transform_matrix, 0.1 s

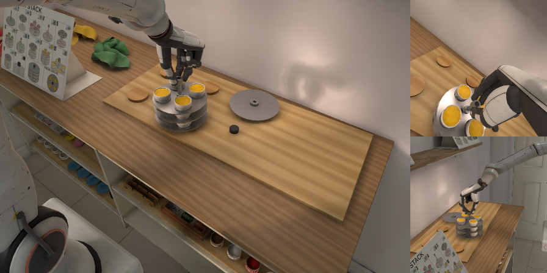R 641 137 1025, 1 0 -100, 100 1 1, 14, tips 22 49 176, 34 84 178, 9 84 178, -15 61 79, -32 59 72. Base. Camera 55 -348 1514, 60 39 -70, 55 -83 1
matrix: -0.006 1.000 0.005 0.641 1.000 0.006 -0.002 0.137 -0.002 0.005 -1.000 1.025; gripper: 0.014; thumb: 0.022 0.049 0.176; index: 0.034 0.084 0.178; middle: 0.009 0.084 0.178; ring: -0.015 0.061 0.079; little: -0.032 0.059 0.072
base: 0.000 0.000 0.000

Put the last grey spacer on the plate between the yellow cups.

matrix: -0.006 1.000 0.006 0.642 1.000 0.006 -0.002 0.137 -0.002 0.006 -1.000 1.020; gripper: 0.001; thumb: 0.024 0.068 0.170; index: 0.032 0.073 0.174; middle: 0.008 0.076 0.174; ring: -0.014 0.061 0.079; little: -0.031 0.059 0.072
